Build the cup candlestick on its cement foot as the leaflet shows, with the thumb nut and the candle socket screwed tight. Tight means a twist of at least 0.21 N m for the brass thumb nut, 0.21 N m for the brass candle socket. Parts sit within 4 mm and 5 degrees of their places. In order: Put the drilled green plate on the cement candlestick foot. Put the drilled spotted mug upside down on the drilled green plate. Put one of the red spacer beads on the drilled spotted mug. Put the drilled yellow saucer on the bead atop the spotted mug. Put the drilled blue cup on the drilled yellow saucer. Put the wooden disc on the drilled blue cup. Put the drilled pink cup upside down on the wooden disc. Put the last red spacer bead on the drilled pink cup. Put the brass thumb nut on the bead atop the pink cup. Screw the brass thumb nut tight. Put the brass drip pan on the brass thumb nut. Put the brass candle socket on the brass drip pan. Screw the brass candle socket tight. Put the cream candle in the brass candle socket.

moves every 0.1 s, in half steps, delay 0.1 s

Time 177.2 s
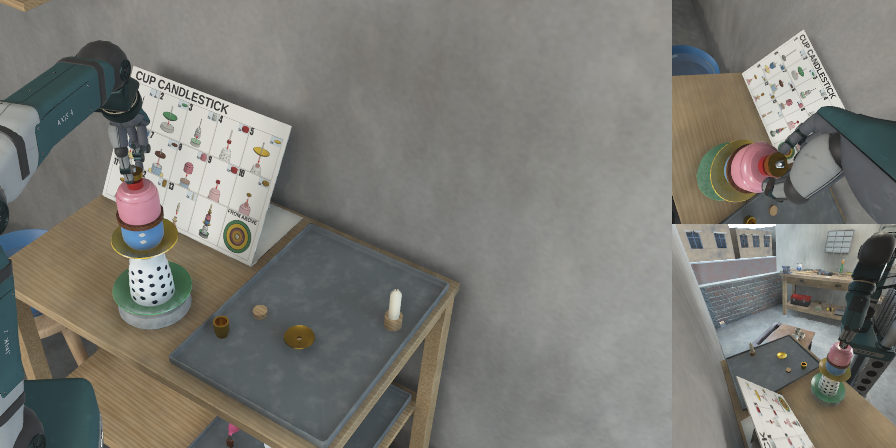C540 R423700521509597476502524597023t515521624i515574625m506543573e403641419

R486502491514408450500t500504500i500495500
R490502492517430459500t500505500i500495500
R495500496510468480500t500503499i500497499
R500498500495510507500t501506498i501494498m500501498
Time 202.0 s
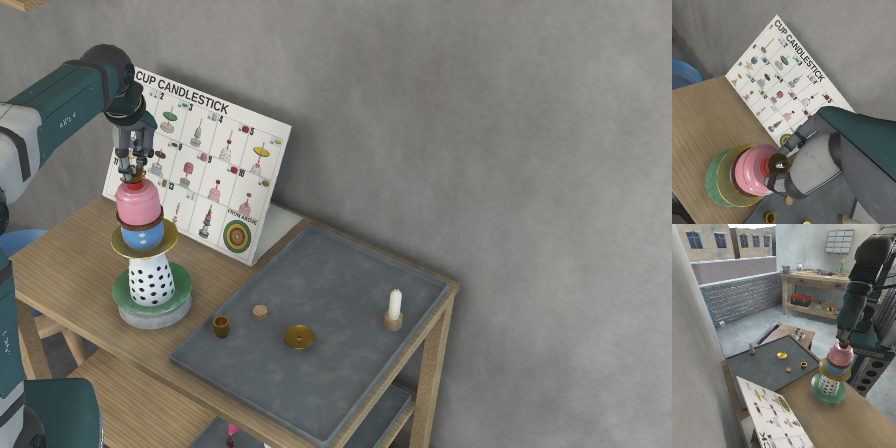C540 R423700521478596485546524585013t515527624i516567625m507543564e403640415

R507502486537592537500t501506499i500495499m500501500
R505502487536568528500t500499500i500499500m500499501
R503502491525542518500t500497500i500502500
R502502494512518509500t501496500i501504500
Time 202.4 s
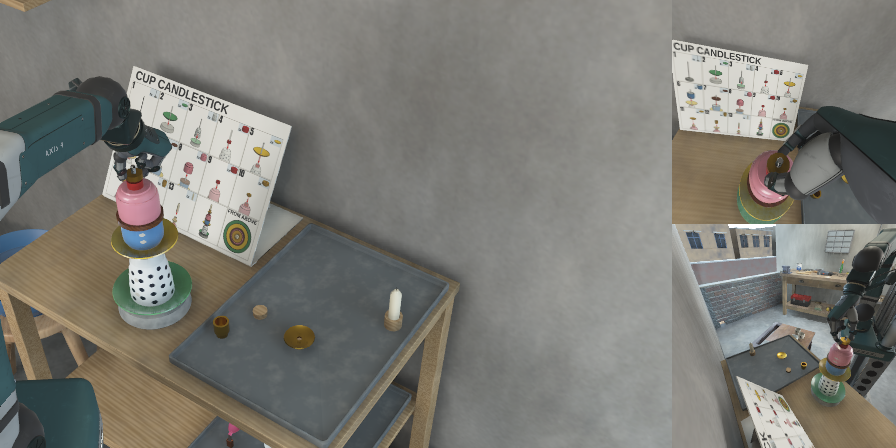C540 R423700521457587524580524555014t514527624i515568625m507544564e400639405

Rt501495500i500504500
hold
Rt500497500m500500504
R502498501500494496500t500495500i500503500m500500506
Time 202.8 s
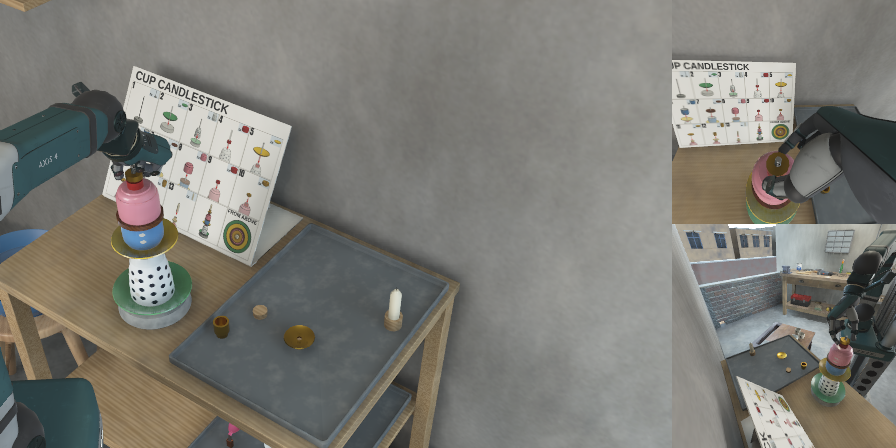C540 R423701520456584532584525549021t515522624i516572625m507543564e400639402

R499494502499482487500t500496500i500503500m500500506
R499490504496466477500i500503500m499500506
R496486505493452467500
R494482504491442462500
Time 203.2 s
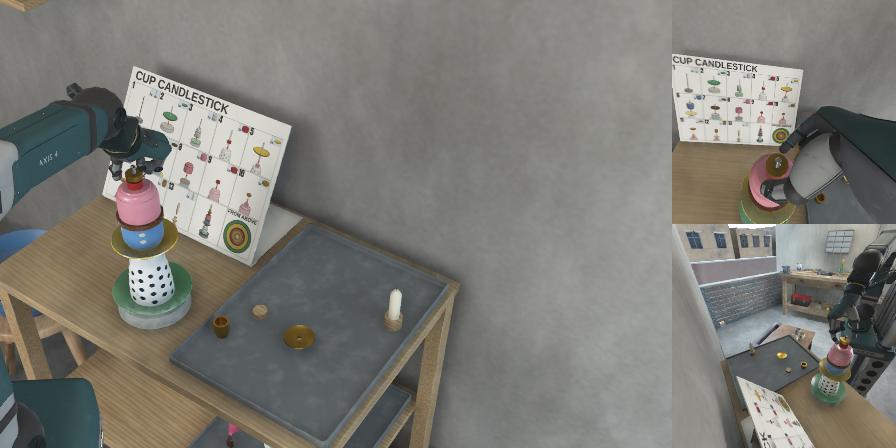C540 R423700520460588525578518560026t515518624i515575625m507543571e400639403

R492480504488436457500m500501501
R492482505491436456500
R492486505491440460500m500500501
R492488504495452468500
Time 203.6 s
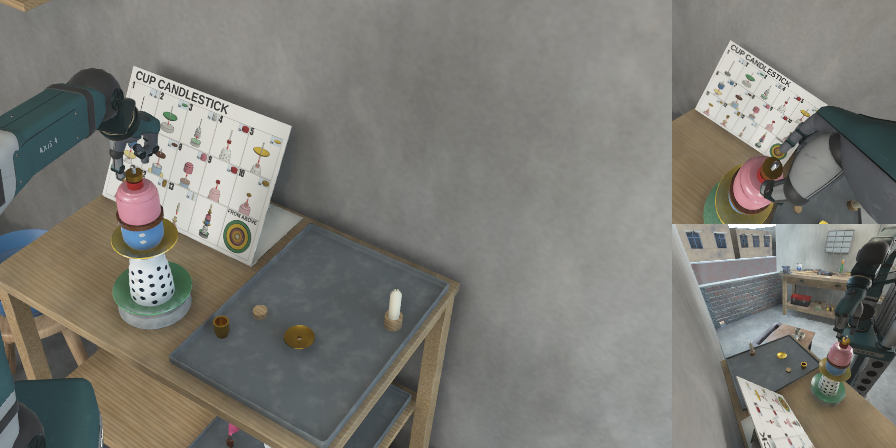C540 R423696521486599504543502590028t515517624i515576625m506544574e400639405

R493490502496466477500
R496494500497480486500
hold
hold
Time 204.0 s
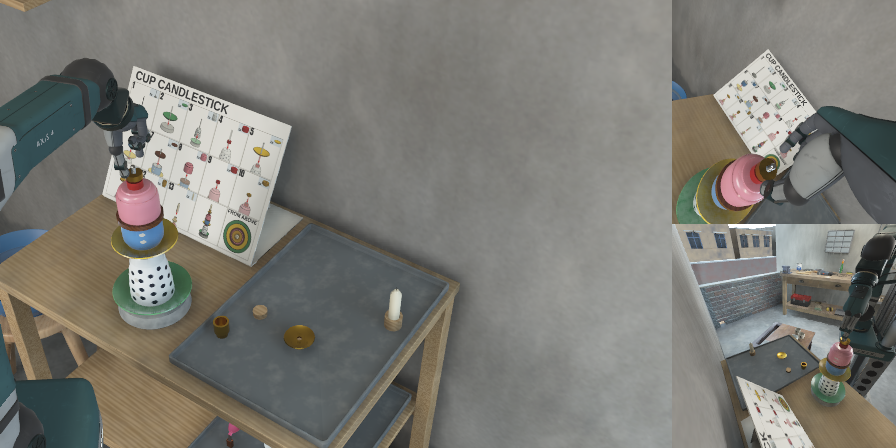C540 R423694521500600500523500597027t515517624i515576625m506543574e400639406

hold
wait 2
R500500500500500500500t500497501i500505501m500500504
Rt500488502i502514502m499505523
Rt500478501i505520501m499528544
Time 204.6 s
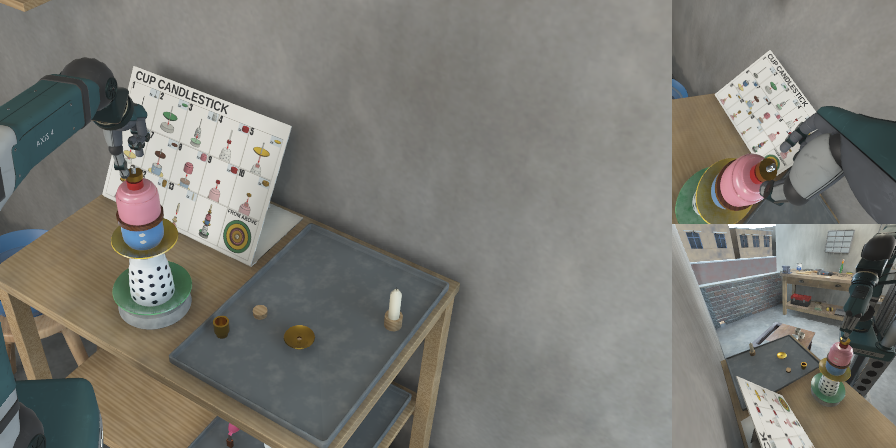C540 R423694521500600500522500598031t515515625i515579626m506543577e401639406

Rt501476498i505522498m499552543
Rt501483497i505514497m501552526
Ri504509498m501536508
Rt500496499m501518500
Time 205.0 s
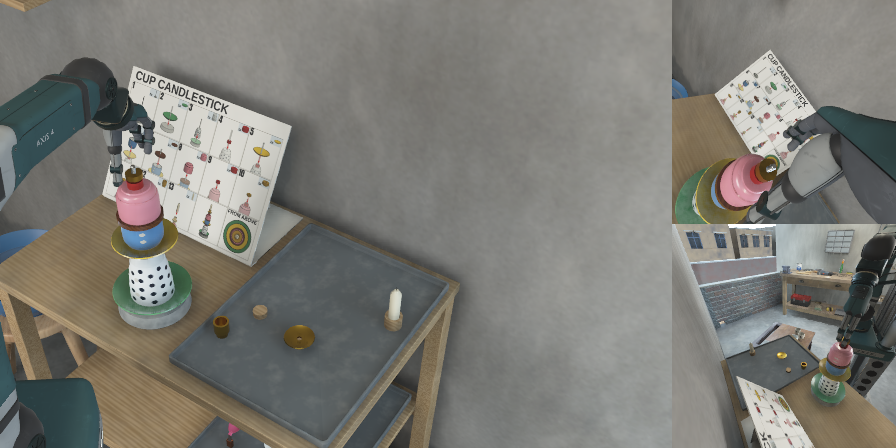C540 R423694521500600500522500598093t515490624i522602625m505594626e401639406

hold
Rt500505501i501493501m501495499
Rt500512501i500485501m500488500
Rt500514501i500486501m500487500
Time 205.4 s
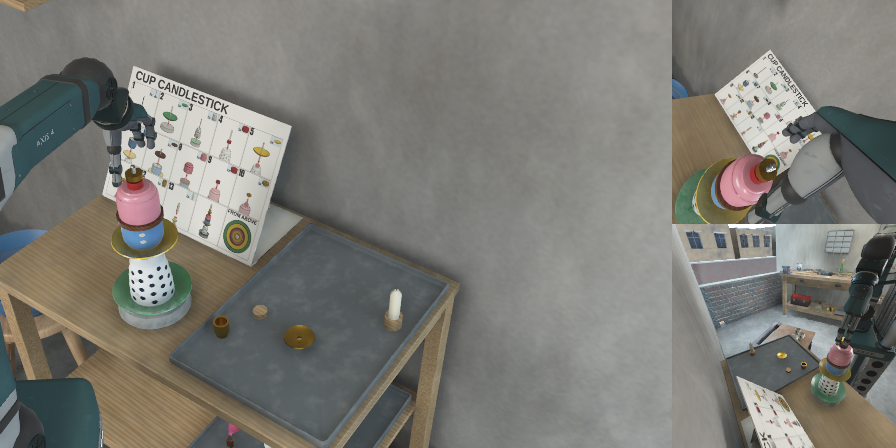C540 R423694521500600500522500598089t515494624i524597626m506599625e401639406

Rt500512500i500489500m500488500
Rt500511500i500489500m500488500
Rt500504500i500501500m500497500
Rt500506500i500499500m500498500
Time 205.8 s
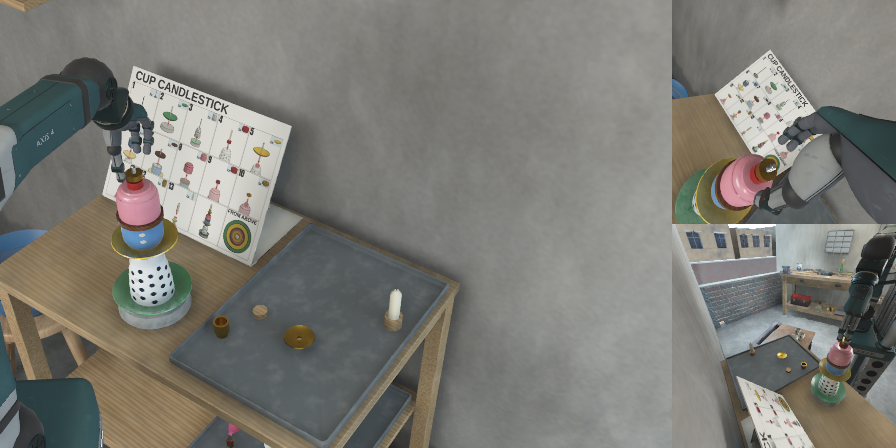C540 R423694521500600500522500598063t515507624i524584626m506585625e401639406

Ri500496500m500495500
Ri500497500m500495500
Rt500503500i500496500m500496500
Rt500503500i500499500m500499500
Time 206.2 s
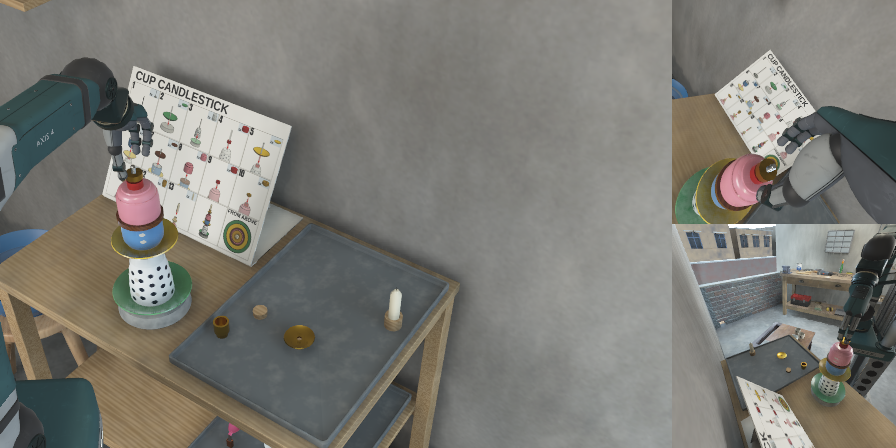C540 R423694521500600500522500598056t515511624i524583626m506581625e401639406

Rt500507500i500497500m500497500
Rt500501500i500499500m500499500
Rt500505499i500496499m500497499
Rt500498500i500499500m500501500
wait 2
R498502499500494496500t500505500i500495500m500495500
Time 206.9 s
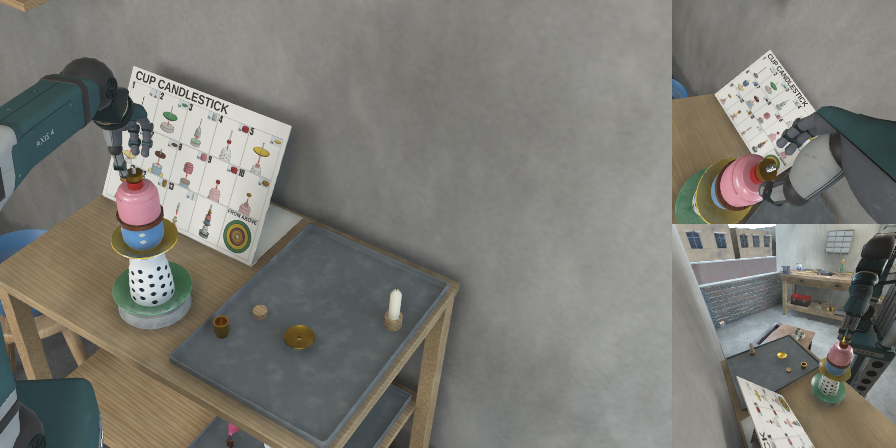C540 R423694521500600500522500598050t515515624i524580626m506580625e401639406

R496506499499486491500t500505500m500495500
R496508499500484489500i500495500m500495500
R498508499500484487500t499500500i500499500m501500500
R498508499500482487500t500508499i500495499m500496499
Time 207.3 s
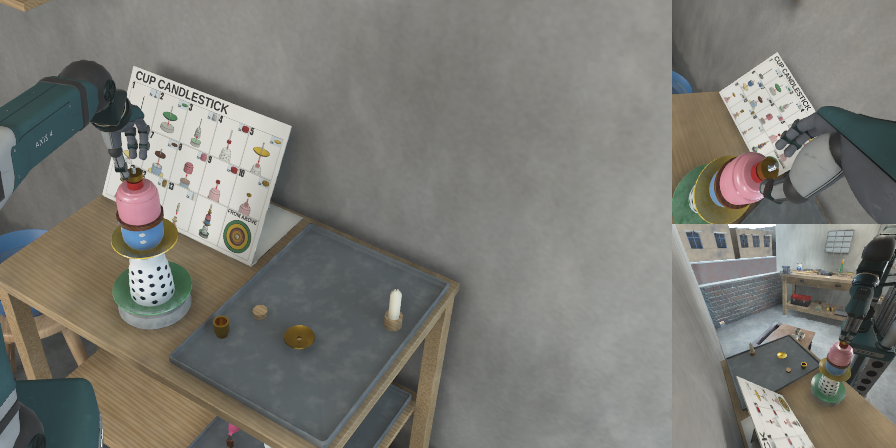C540 R422695521505600500514500599042t516518624i524575626m506575625e400639406

R497508497500482487500t500503500i500498500m500497500
R497508497500482487500t501511498i500494499m500494499
R498508499500484487500t500499500i500501500m500501500
R498510499500484487500i500501500m500501500
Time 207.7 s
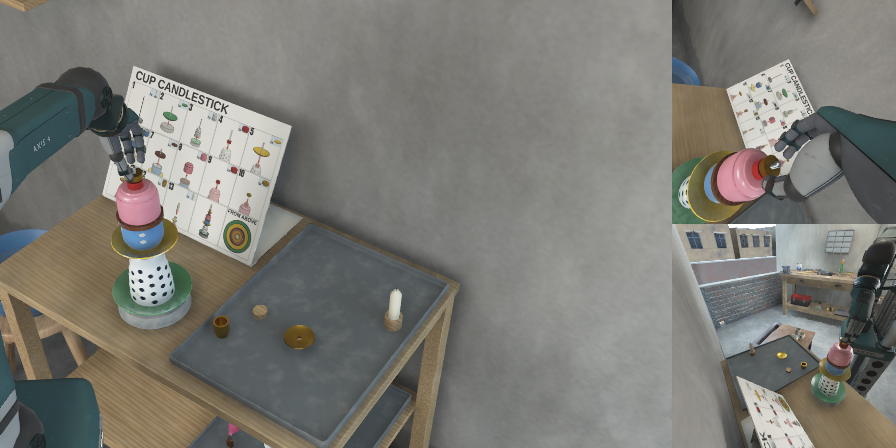C540 R422697520515599501501498600033t516524624i524571625m506572625e400639404

R496510499500482487500t499495501
R496508499499482487500m500500501
R496508499499484487500
R498508499500486489500
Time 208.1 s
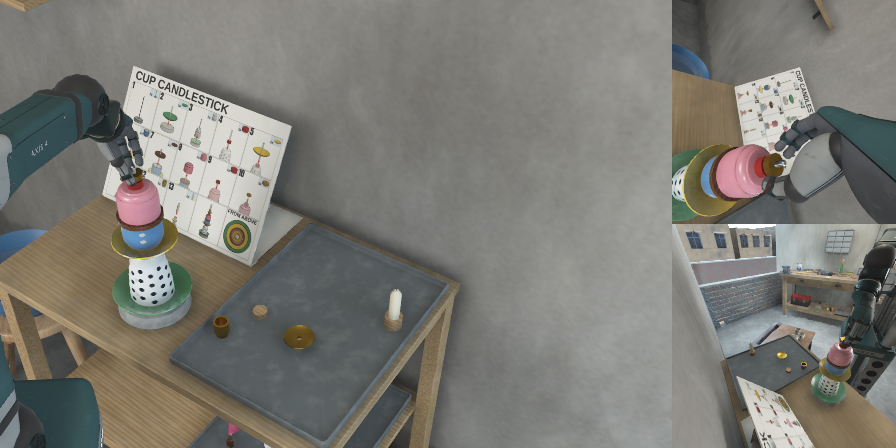C540 R422699520524597504488499599036t515522624i524572625m506573625e400639404

R497506497499488491500t500506500i500495500m500494500
R498504499500492494500t500503500i500499500m500498500
R500502500t501514497i500494499m500494498
Rt500504500i500496500m500495500
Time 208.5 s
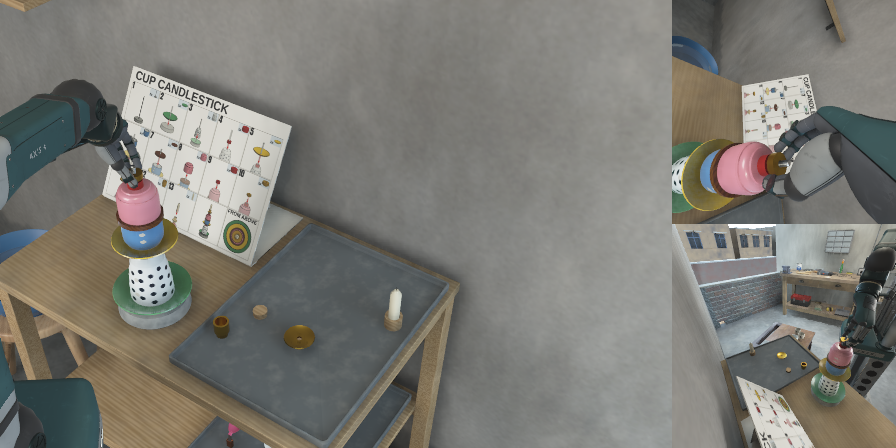C540 R422700520530595506480500598029t515525624i524569625m506569626e400639403

Rt500503500
Rt500502500i500499500m500498500
Rt501516495i499494498m499493496
Rt503528489i498488496m499487494
Rt503530488i498487496m499485494
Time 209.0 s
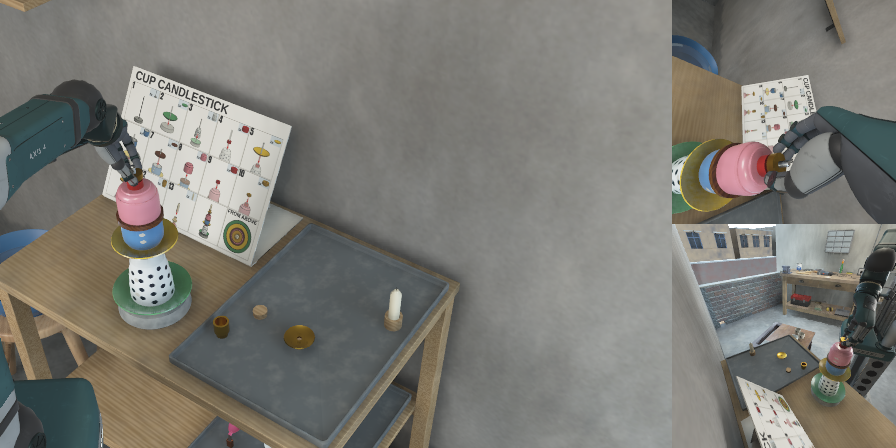C540 R422700520530595506479500598022t515529624i524566625m506567625e400639403

R500504500499502502500t503530488i498486496m500484494
R502508501499504504500t503529488
R504510501498512510500
R504512501497524518500
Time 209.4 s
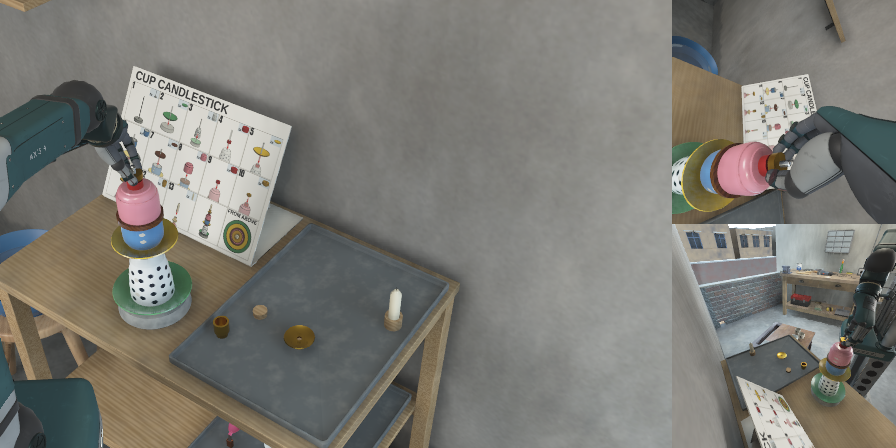C540 R422701520529595506481500598020t515531624i523565625m507567625e400639403

R506510502498536527500
R507510503498544533500
R508510501501550537500
R509512499505552538500
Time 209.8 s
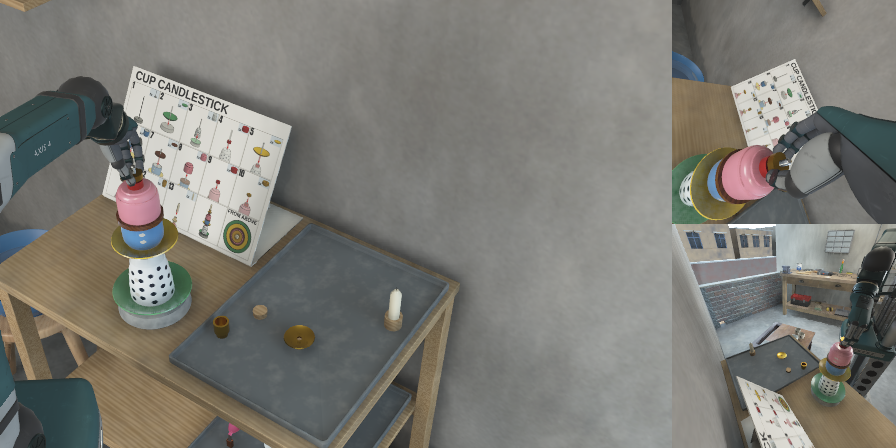C540 R422701520509600500509499600020t515531624i523565625m507567625e400639406

R510512497508552535500
R508512496510552536500
R508510496515550535500
R507510494516546532500
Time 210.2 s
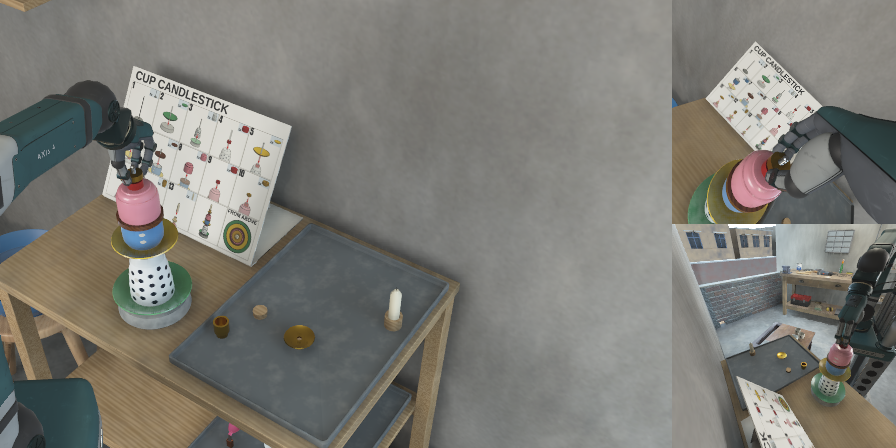C540 R422701520485599508545499589020t516531624i523565625m507567625e400639403

R507510494513534522500
R504510495510520514500
R503508497504510508500
R503508499
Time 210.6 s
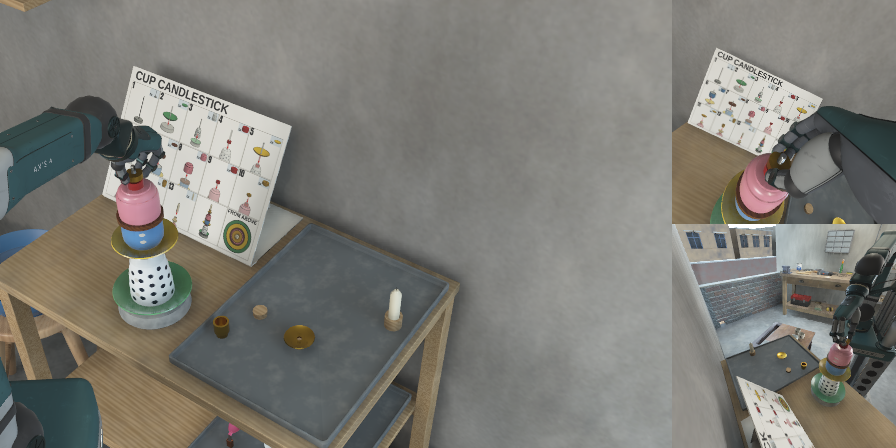C540 R423701520475594521562499579020t516531624i524565625m507567624e399639400

R503508499499502502500
hold
Rt501523492i499489497m499488496
R500504500499502502500t500508498i500496499m500496499
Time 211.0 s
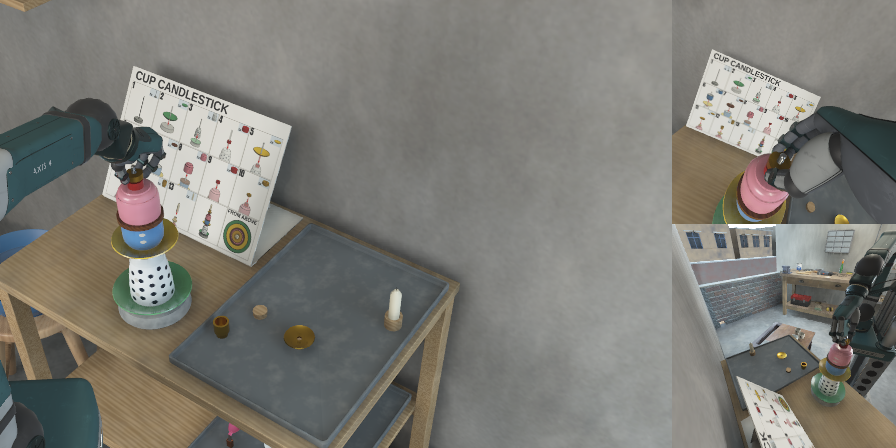C540 R423701520474594522563499578020t517531624i524565625m507567624e399639400

R498500499t500499500i500501500m500501500
R500498500t500497500i499503500m500503500
R500496500499496497500t500496500i499505500m500505500
R499494502490480486500t499492500i499506500m500506500
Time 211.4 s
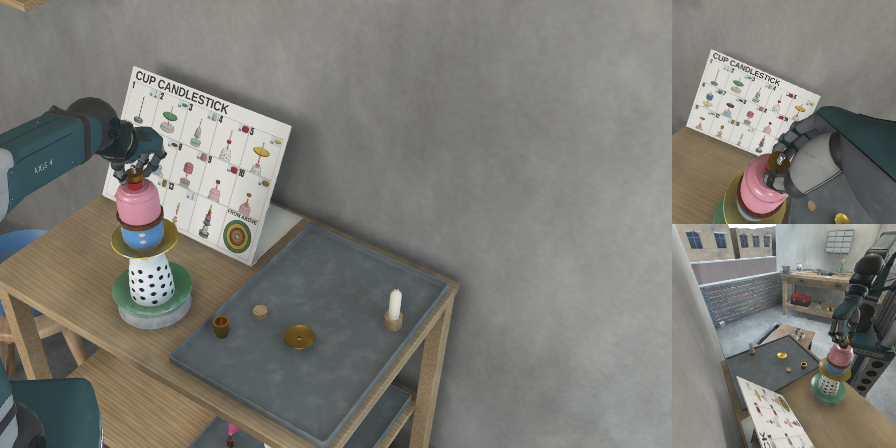C540 R423701520473594521563500578026t517528624i524568625m507569625e399639400

R497494503482460474500t498493500i500505500m499503500
R493498506479448464500t499496500i500502500
R493500506482444461500m499499501
R493500502487442461500i500499500
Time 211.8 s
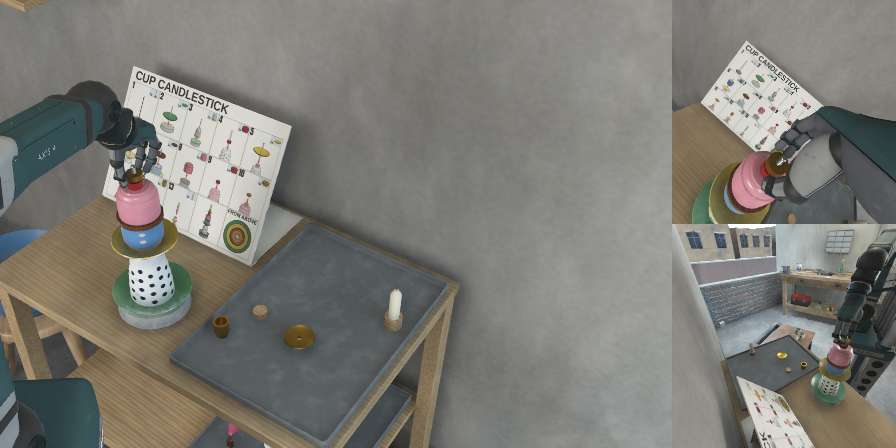C540 R423700520490599505537499593037t516521624i524573625m506573625e400639404

R491500501491442460500
R489500500496442460500
R490500498499446461500
R493500497500460470500
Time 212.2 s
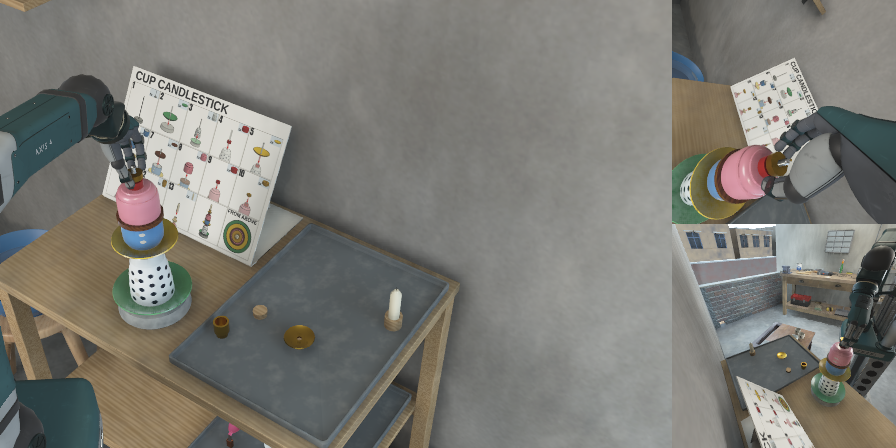C540 R422700520522597502491500600036t516521624i524572625m506572626e400639404

R496500499501476481500t499505501i500494500m500494500
R498502499501488492500t499510501i500489500
Ri500495500m500494500
Rt500506500i500499500m500494500
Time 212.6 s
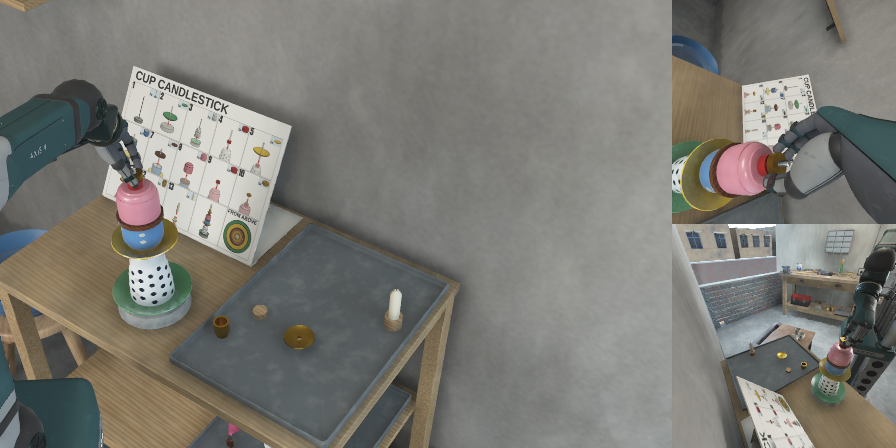C540 R422700520530595506479500598024t515528625i524566626m506567626e400639403

Rt501506498i500495499m500496499
R500500500500500500500t502517494i499489497m500491496
Rt502520493i498488497m500490495
R501504498500502500500t502518494i498490497
R501508498500504504500t502520494i498489497m500489496
R502510501498514510500t502521493i498488496
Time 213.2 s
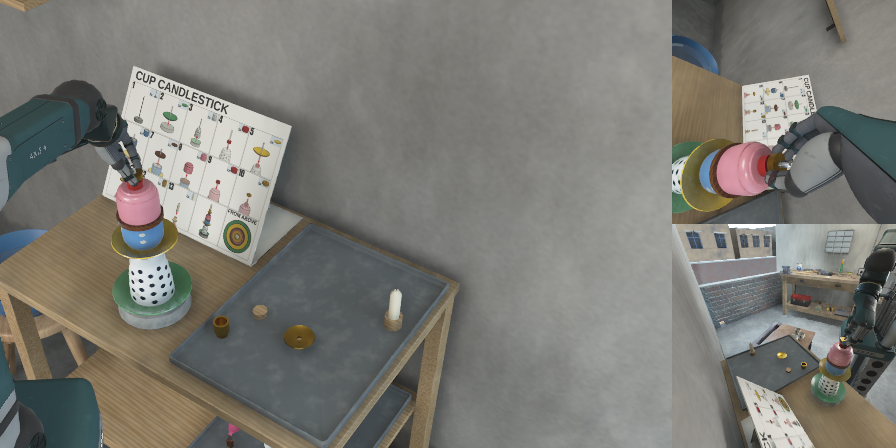C540 R422701520530595506480500598021t515530624i524565625m506566625e400639403

R504510501497524518500t503524491i498486496m499487495
R506510500497540531500t504527490m499486495
R508510501498554540500t505530488i498485495m499485494
R511510500503560544500t507529489
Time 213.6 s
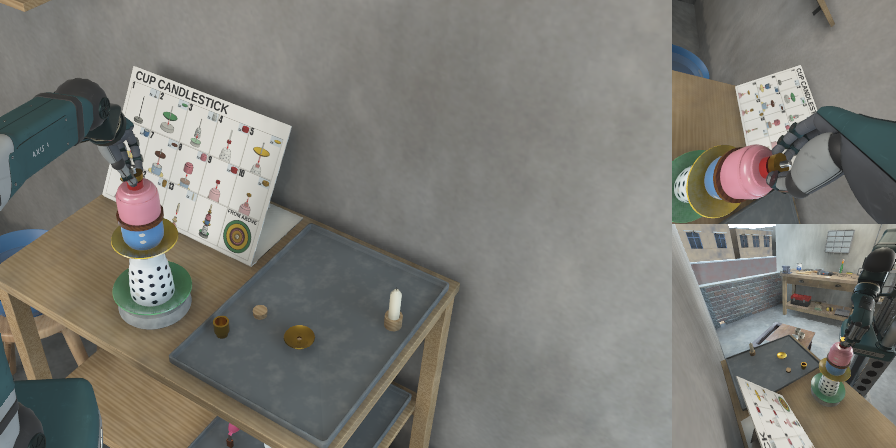C540 R422701520518598502497499600020t512530624i524563625m506566625e400639405

R510510497509562544500t508528489i498487495
R510510495514562542500t508527490i498488496m499485495
R509510493515558540500t508526491m499486495
R507510494513542528500
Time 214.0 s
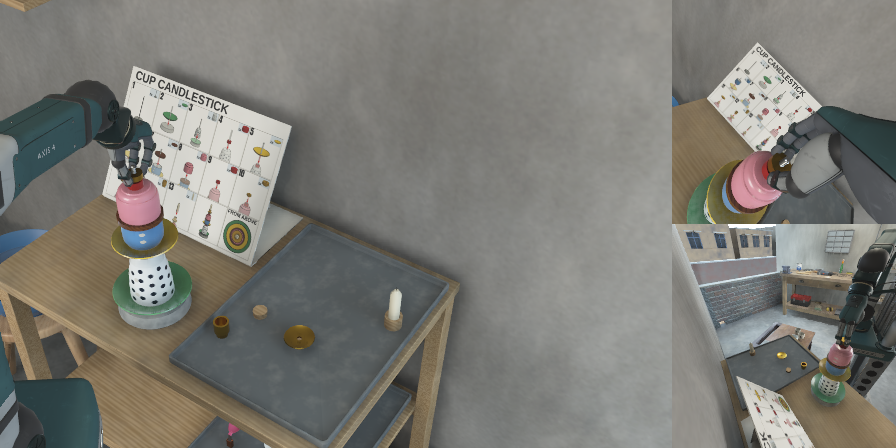C540 R422701521488599506540499592019t512530624i525562625m506567625e400639404

R504510495508524518500t507524492i497489496
R503508497504512508500t508523492m500486496
Rt507521493m500487496
hold
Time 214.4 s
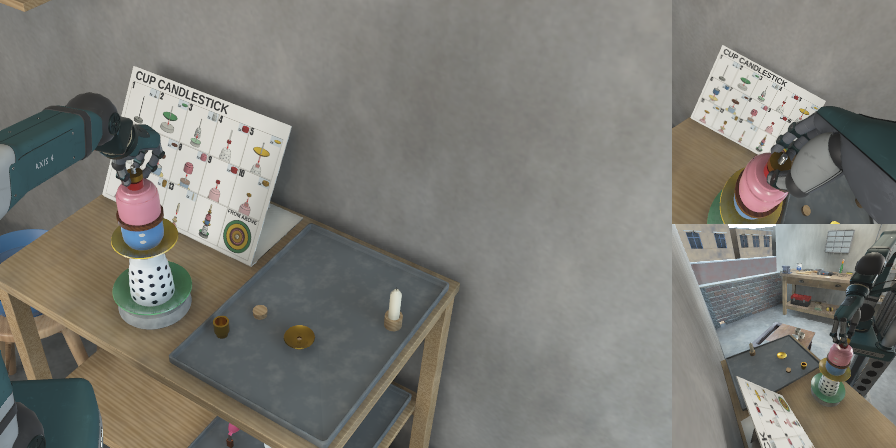C540 R422701520477596517558500582019t513531624i525563626m505567625e399639401

R501506498499502502500
hold
Rt505516495i497490497m500490497
R501504498499502502500t502506499i499497499m500497499
R503500499t500499500i500501500m500501500
R503496499t500497500i500503500m500503500
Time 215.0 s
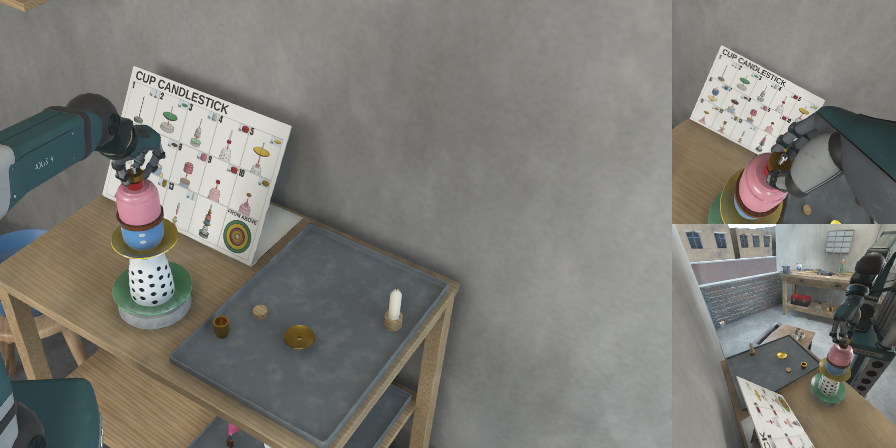C540 R422701520476596517558500581020t514531624i526564626m505567625e399639401

R500494500499496497500t500495500i500504500m500505500
R497494501490474481500t501491500i499508499m501508500
R496496505481448465500t501493500i498507499m501504500
R493498506481434454500t501496500i498504499m501500500
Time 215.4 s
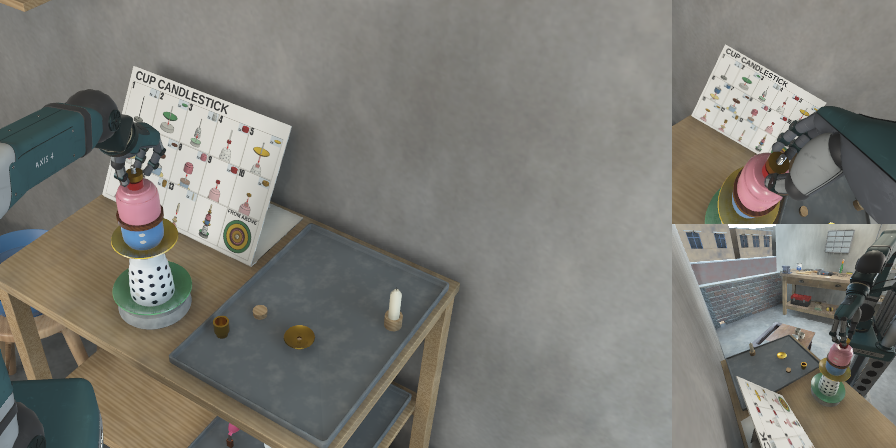C540 R423700520483598510547499588034t514523624i525571625m506574625e400639404

R490500503486430452500i499500500
R490500498492430452500t501500500
R490500498497434452500
R492500499501452464500
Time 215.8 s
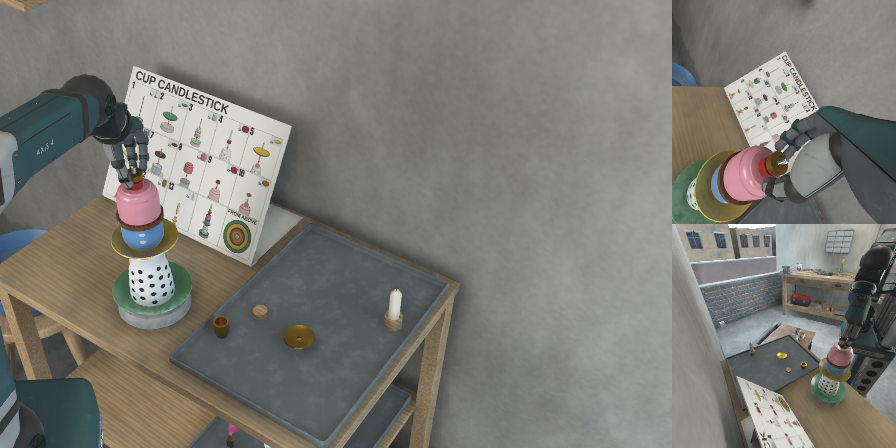C540 R423700520513599500504499600037t515521624i524573625m506573625e400639405

R494500498501472479500t500506500i500495500m500495500
R496502499501488492500t500502500i500499500m500499500
Rt501513498i499494499m500494499
R500500500t500504500i500495500m500495500
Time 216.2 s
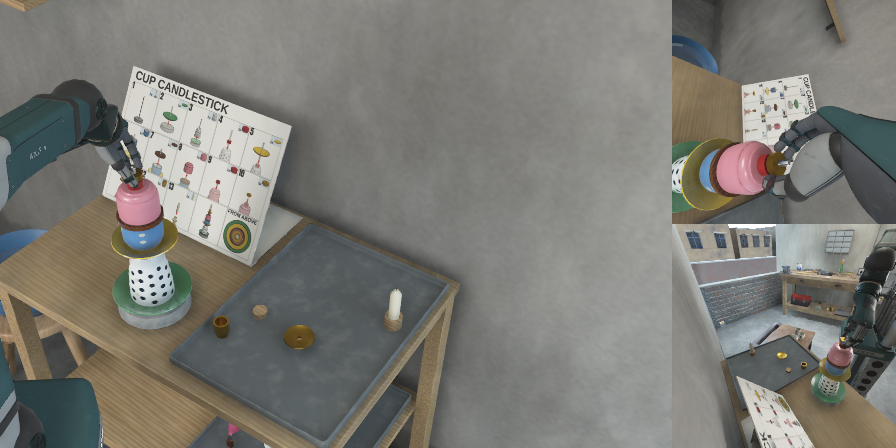C540 R422700520530595506479500598031t515524624i524570625m506570625e400639403

Ri500496500m500496500
Rt500502500i500499500m500498500
Rt501516495i499494498m500493497
Rt503528489i498488496m499487494
Rt503529488i498486496m499485494
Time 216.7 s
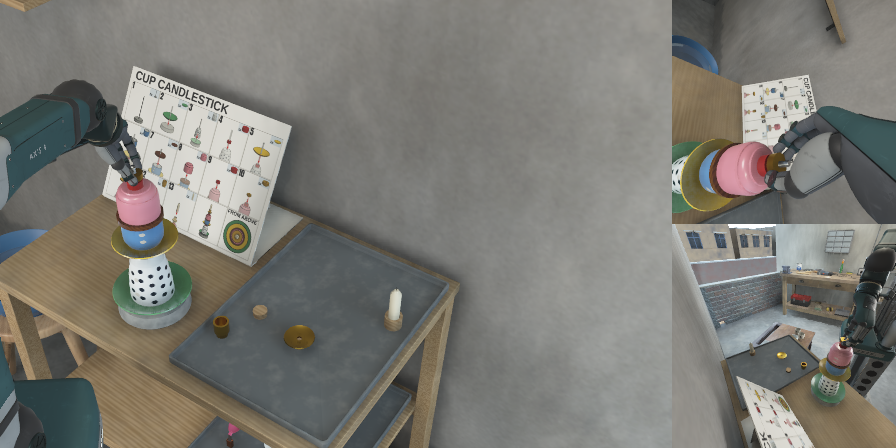C540 R422700520530595506479500598022t515530624i524567625m506568625e400639403

R500504500t503530488i498485496m499484494
R500508500501504503500
R502510501498514510500
R506510502497524520500
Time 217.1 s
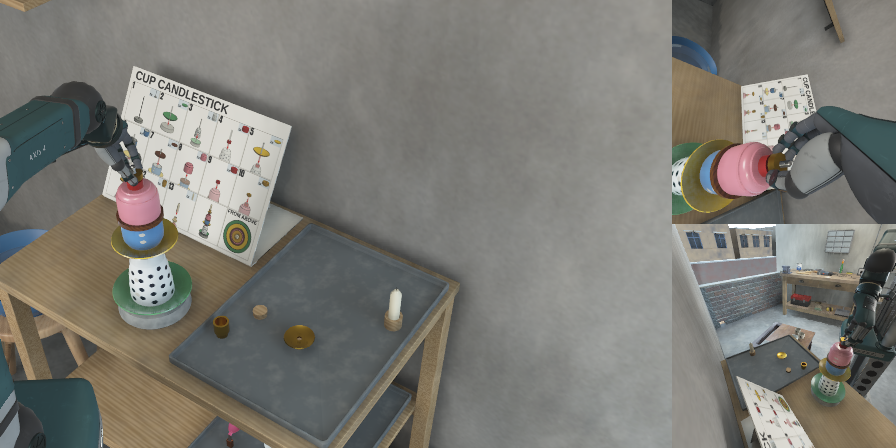C540 R422701520527596505483499599020t514531623i524565625m505567625e400639403

R507510503497540531500
R509510503500554540500
R510510502503560544500t508529488
R511510500507562543500t511530488
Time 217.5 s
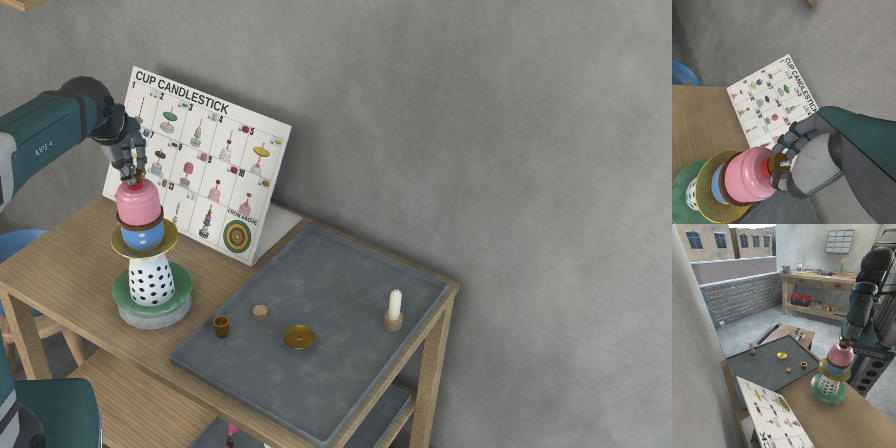C540 R422701520506600500513499599019t509531623i524564625m505566625e400639405

R511510498514562542500
R510510495518558539500t514529488
R508510496513542528500
R505510498508526518500t515529488i497486495
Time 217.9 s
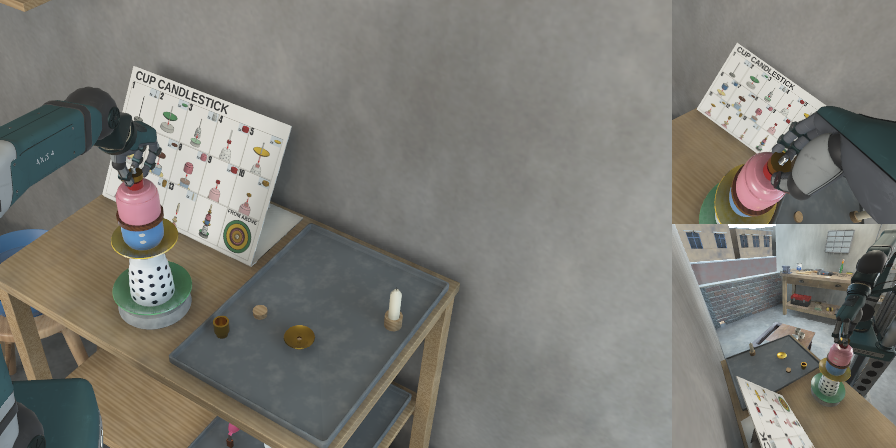C540 R422701520480597513552499586018t508532623i524565625m505567625e400639403

hold
hold
Rt516529488m500484494
hold
Rt513522492i497489496m500488496
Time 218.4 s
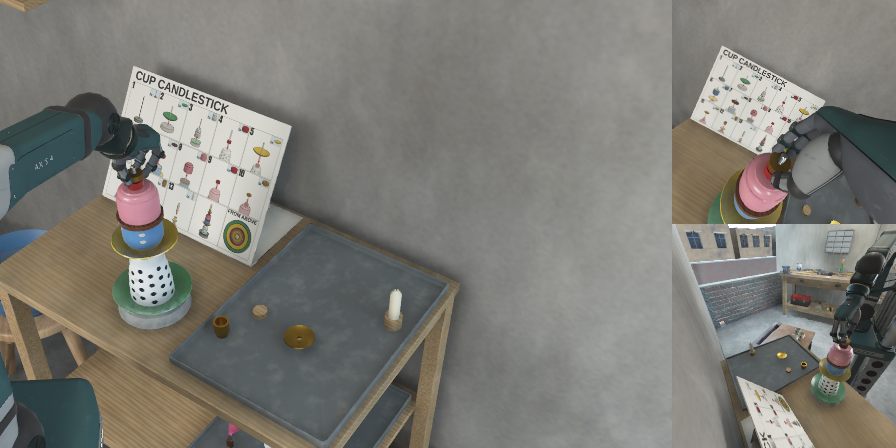C540 R422701520477596517558500582019t509532623i524565625m506567625e399639401

R502506501499504502500t504508498i499496499m500496499
R502502501501504503500t498499500i500501500m500501500
R502500501t499497500i500503500m499503500
R502496501497496497500t500496500i500505500m499505500
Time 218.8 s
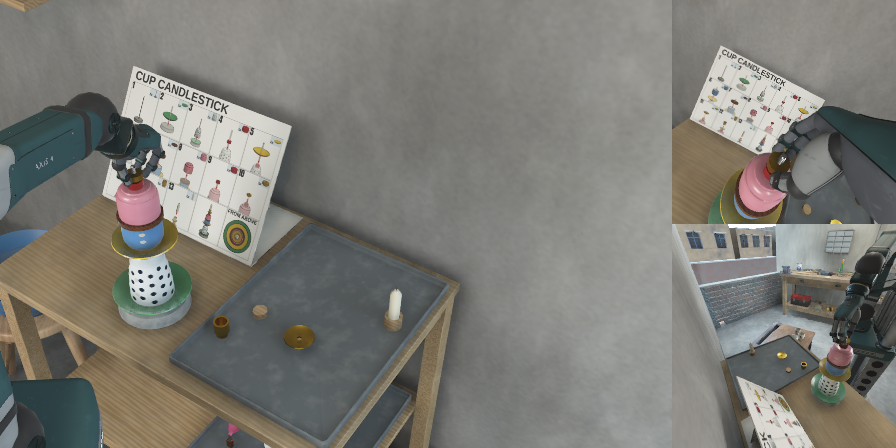C540 R423701520476596517558500581021t509531623i524566625m506567625e399639401

R499494502488472481500t503492501i500506500m500507501
R496496505481448465500t505492501i500504500m501504500
R492498505480434456500t505495501m501500500
R490500503486430452500
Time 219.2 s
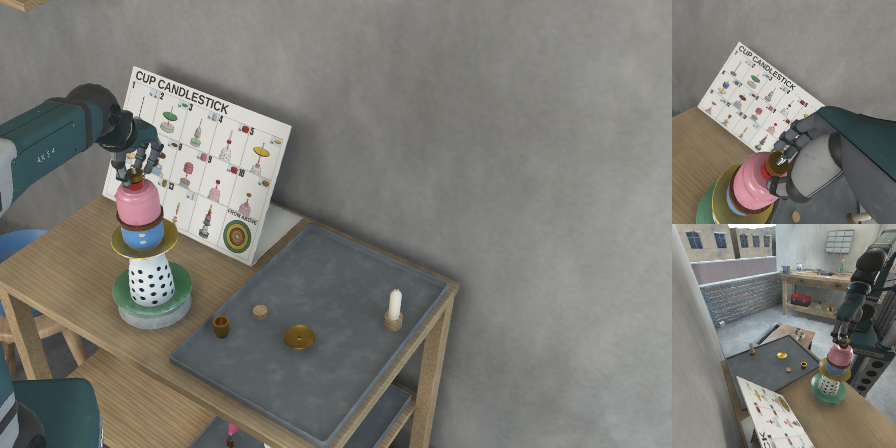C540 R423700520487599507542499591035t511523624i524572625m506574625e400639404

R490500498493430450500
R490500498497434452500t501500500
R493500497501452464500
R494502498501472479500t501506500i499494500m500495500
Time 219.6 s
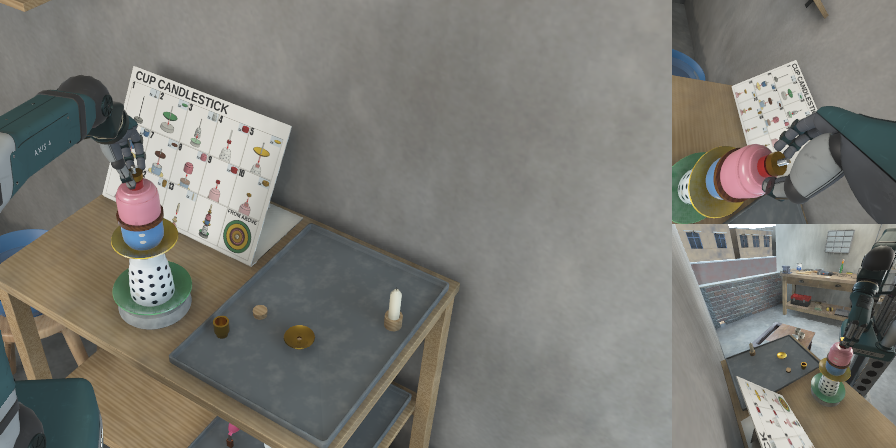C540 R422700520521598502492500600036t514521624i524573625m506572625e400639404

R496500499501488492500t501503500i499498500m500499500
Rt501513498i499494499m500495499
R500500500500500500500t500503500i500495500m500496500
Rt500502500
